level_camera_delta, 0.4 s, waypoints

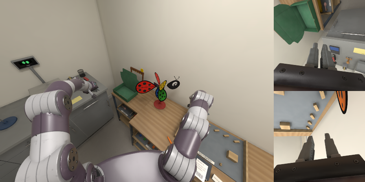R 621 703 458, 70 70 -14, 21 -1 98, 30. L -329 511 548, 8 78 62, -87 36 -33, 12. Base. Camera 933, 0 69 72, 100 0 0

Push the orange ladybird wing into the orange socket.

R500500500500500500500 L500500500500500500500 B476471595
